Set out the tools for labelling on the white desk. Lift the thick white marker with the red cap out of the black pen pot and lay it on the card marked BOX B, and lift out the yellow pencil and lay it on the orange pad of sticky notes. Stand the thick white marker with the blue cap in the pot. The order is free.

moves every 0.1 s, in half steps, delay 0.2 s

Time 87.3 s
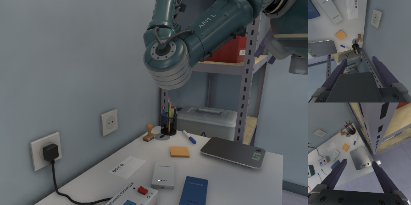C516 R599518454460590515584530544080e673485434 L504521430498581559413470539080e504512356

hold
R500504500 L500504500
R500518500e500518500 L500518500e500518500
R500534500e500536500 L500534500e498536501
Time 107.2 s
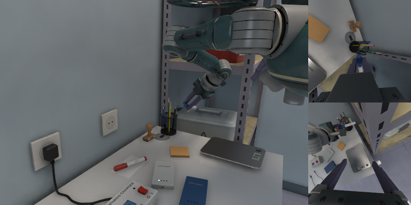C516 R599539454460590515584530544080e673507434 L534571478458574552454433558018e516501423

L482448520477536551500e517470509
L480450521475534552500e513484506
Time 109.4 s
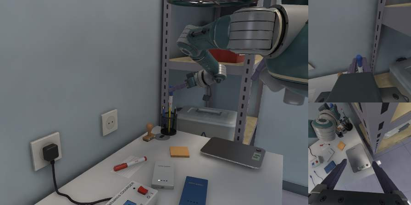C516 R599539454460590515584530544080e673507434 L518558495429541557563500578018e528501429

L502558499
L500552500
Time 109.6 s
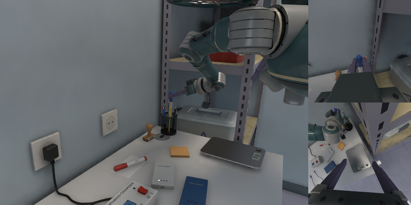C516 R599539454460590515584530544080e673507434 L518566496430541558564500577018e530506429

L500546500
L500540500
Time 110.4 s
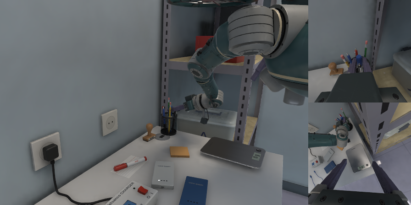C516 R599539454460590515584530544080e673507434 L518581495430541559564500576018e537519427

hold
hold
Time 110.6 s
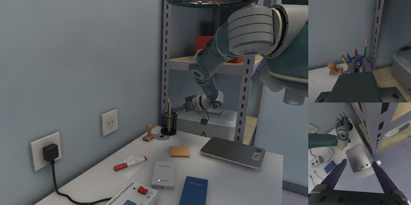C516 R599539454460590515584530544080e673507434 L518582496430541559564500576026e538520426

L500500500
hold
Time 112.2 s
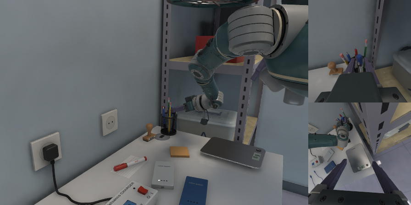C516 R599539454460590515584530544080e673507434 L519582495430541559564500576028e538520426

L529454474500498496500
L534448464499494487500
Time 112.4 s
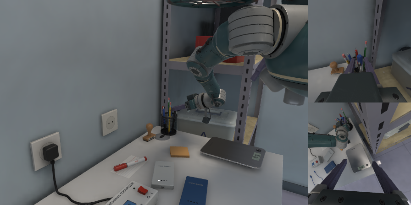C516 R599539454460590515584530544080e673507434 L521579494430541559565500576028e536518427

L531448454497492479500
L523456445496490474500
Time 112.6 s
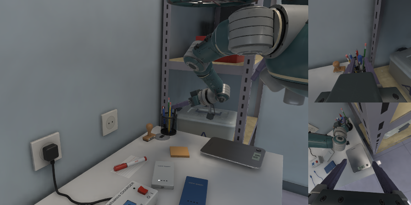C516 R599539454460590515584530544080e673507434 L524574490431543558564499577024e534513428

L509472444496490477500
L493492460497492483500
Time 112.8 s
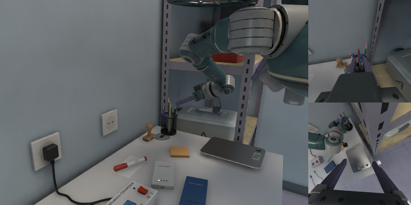C516 R599539454460590515584530544080e673507434 L527568485434550556562494578023e530508428

L483510482498494489500
L486512496
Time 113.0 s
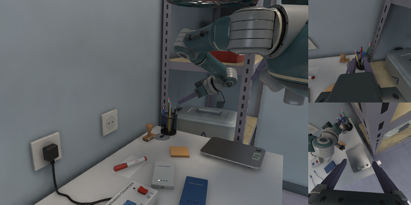C516 R599539454460590515584530544080e673507434 L528566481435554554559491580023e525504427

hold
hold
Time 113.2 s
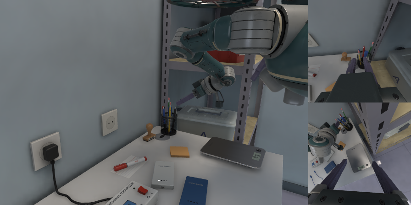C516 R599539454460590515584530544080e673507434 L526567478437558552557489582023e522504426

hold
hold
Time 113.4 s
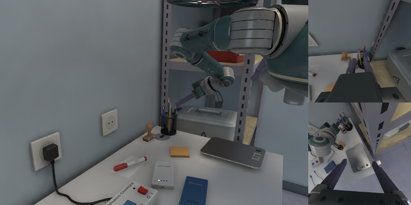C516 R599539454460590515584530544080e673507434 L526568479437558552557489582023e522504426

L489510509
L478520518
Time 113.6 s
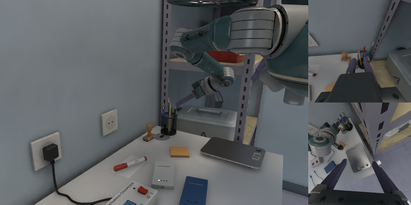C516 R599539454460590515584530544080e673507434 L526568478437558552557489582023e522504426

L471524522
L472524523
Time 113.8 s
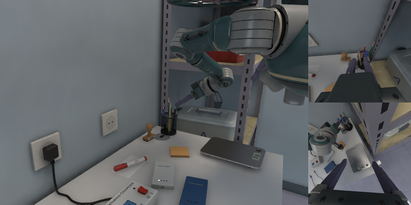C516 R599539454460590515584530544080e673507434 L525568479437558552557489582023e522504426

L474522520
L481518516
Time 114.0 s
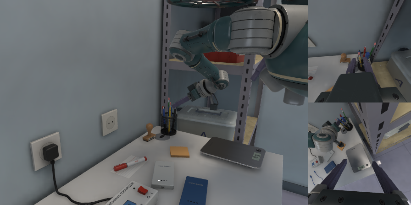C516 R599539454460590515584530544080e673507434 L521571482437558551556489582023e521505425

L486514513
L492510510
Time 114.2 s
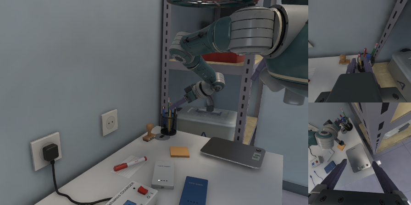C516 R599539454460590515584530544080e673507434 L519574484437558551556489582023e521507425

hold
L498502501
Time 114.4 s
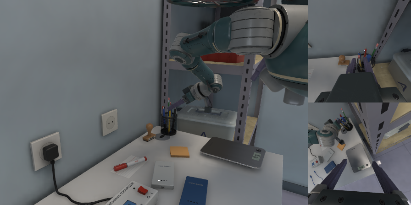C516 R599539454460590515584530544080e673507434 L517575485437558552557489582023e521508425

hold
L498500501500500500477
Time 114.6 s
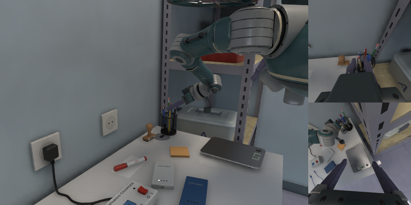C516 R599539454460590515584530544080e673507434 L517575486437558552557489582023e522508425

hold
hold
hold
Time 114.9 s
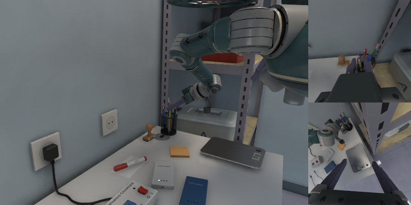C516 R599539454460590515584530544080e673507434 L517575486437558552557489582022e522508425

hold
hold
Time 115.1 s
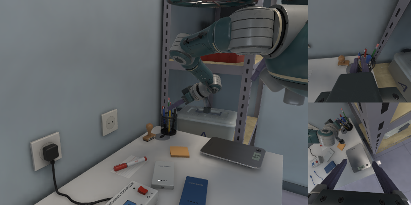C516 R599539454460590515584530544080e673507434 L517575486437558552557489582007e522508425

hold
hold
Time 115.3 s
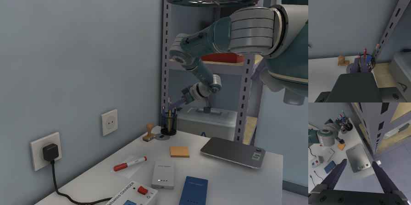C516 R599539454460590515584530544080e673507434 L517575486437558552557489582006e522508425

hold
hold
hold
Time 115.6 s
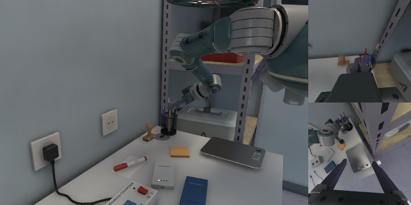C516 R599539454460590515584530544080e673507434 L517575486437558552557489582006e522508425

hold
L500484500
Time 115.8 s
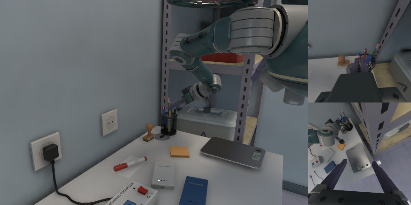C516 R599539454460590515584530544080e673507434 L517575486437558552557489582006e522508425

L500464500
L500442500
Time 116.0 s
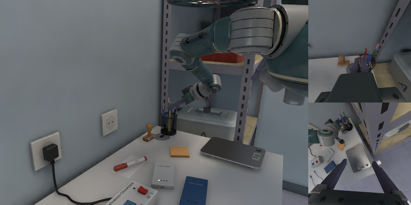C516 R599539454460590515584530544080e673507434 L517575486437558552557489582006e522508425

L500424500
L500408500
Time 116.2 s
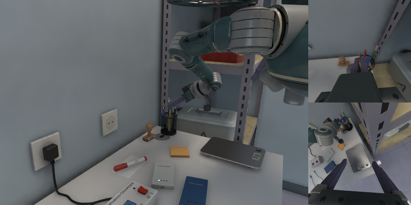C516 R599539454460590515584530544080e673507434 L517572486437558552557489582006e520506425

L499398498
L497400483e469454479
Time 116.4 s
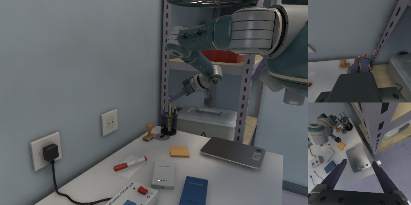C516 R599539454460590515584530544080e673507434 L517564486437558552557489581006e518501424

L495420464502500499500e458476469
L493458448503498489500e452494461
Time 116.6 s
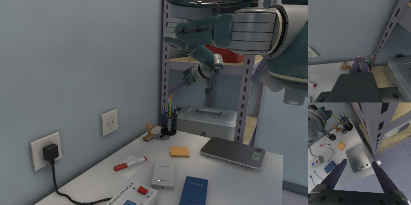C516 R599539454460590515584530544080e673507434 L517553486437558552557489581006e516495423

L492492442506496478500
L493512448508494465500
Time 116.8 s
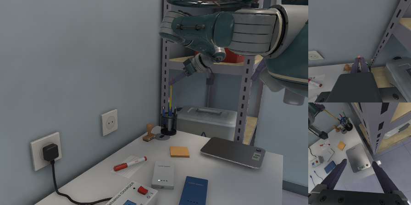C516 R599539454460590515584530544080e673507434 L517544482438558552557488581006e511492420

L496518458509494455500
L498518464507492452500
